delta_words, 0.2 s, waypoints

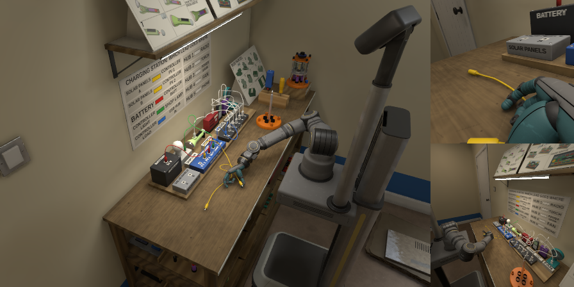R 86 997 1002, 3 57 -82, -100 -1 -4, 40, tips 16 2 100, 15 72 100, 5 37 64. Base. Camera 1002, 0 60 80, 100 0 0

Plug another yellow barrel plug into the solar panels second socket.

R right 1 up 1 near 1 tipaway 0 open 14t496491502i498511503m500499499 B500500500
